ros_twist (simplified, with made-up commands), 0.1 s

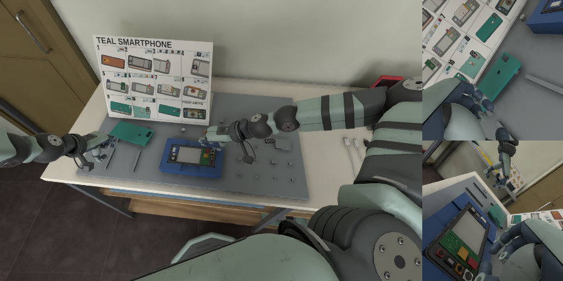R 434 -117 73, 14 25 -96, 48 83 28, 5, tips 14 27 91, 15 52 92, 6 36 62, -8 33 55. L 520 210 72, -1 0 -100, -80 60 0, 17, tips 14 -18 90, 14 -58 92, 5 -36 62, -8 -33 56. Base. Head -18 57. Camera 121 -22 629, 51 -16 -84, -31 -95 0

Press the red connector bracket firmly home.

right_twist: {linear: {x: 0.000, y: 0.000, z: 0.000}, angular: {x: 0.00, y: 0.00, z: 0.00}}
right_gripper: {position: 0.005}
right_thumb: {thumb_x: 0.000, thumb_y: 0.000, thumb_z: 0.000}
right_index: {index_x: 0.000, index_y: 0.000, index_z: 0.000}
right_middle: {middle_x: 0.000, middle_y: 0.000, middle_z: 0.000}
right_ring: {ring_x: 0.000, ring_y: 0.000, ring_z: 0.000}
left_twist: {linear: {x: 0.127, y: 0.159, z: -0.074}, angular: {x: 0.00, y: -0.07, z: 0.42}}
left_gripper: {position: 0.016}
left_thumb: {thumb_x: 0.001, thumb_y: -0.016, thumb_z: 0.002}
left_index: {index_x: 0.000, index_y: 0.000, index_z: 0.000}
left_middle: {middle_x: 0.000, middle_y: 0.000, middle_z: 0.000}
left_ring: {ring_x: 0.000, ring_y: 0.000, ring_z: 0.000}
cmd_vel: {linear: {x: 0.000, y: 0.000}, angular: {z: 0.00}}
head: {pan: 0.00, tilt: 0.00}
